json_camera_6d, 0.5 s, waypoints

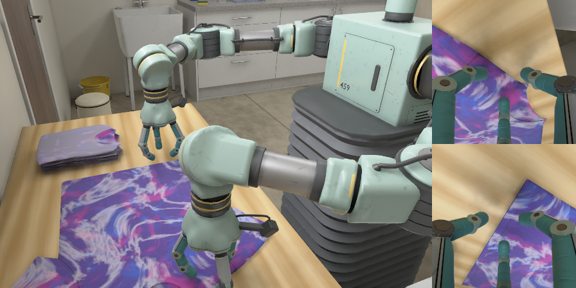R -149 19 925, 0 88 48, 33 46 -83, 48, tips 0 -33 146, 28 16 146, -28 16 146. L -7 223 585, 0 87 49, 36 45 -81, 53, tips 0 35 146, 30 -17 146, -30 -17 146. Base. Camera 509, 0 -87 -49
{"right": {"position": [-0.149, 0.019, 0.925], "rotation": [0.944, -0.161, 0.286, 0.329, 0.455, -0.828], "gripper": 0.048, "thumb": [0.000, -0.033, 0.146], "index": [0.028, 0.016, 0.146], "middle": [-0.028, 0.016, 0.146]}, "left": {"position": [-0.007, 0.223, 0.585], "rotation": [0.931, -0.181, 0.316, 0.364, 0.451, -0.815], "gripper": 0.053, "thumb": [0.000, 0.035, 0.146], "index": [0.030, -0.017, 0.146], "middle": [-0.030, -0.017, 0.146]}, "base": [0.000, 0.000, 0.000]}

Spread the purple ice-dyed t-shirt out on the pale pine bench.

{"right": {"position": [-0.157, 0.035, 0.934], "rotation": [0.936, -0.174, 0.307, 0.353, 0.451, -0.820], "gripper": 0.053, "thumb": [0.000, -0.035, 0.147], "index": [0.030, 0.018, 0.146], "middle": [-0.030, 0.018, 0.146]}, "left": {"position": [-0.005, 0.227, 0.588], "rotation": [0.931, -0.181, 0.316, 0.364, 0.451, -0.815], "gripper": 0.054, "thumb": [0.000, 0.034, 0.146], "index": [0.030, -0.017, 0.146], "middle": [-0.030, -0.017, 0.147]}, "base": [0.000, 0.000, 0.000]}
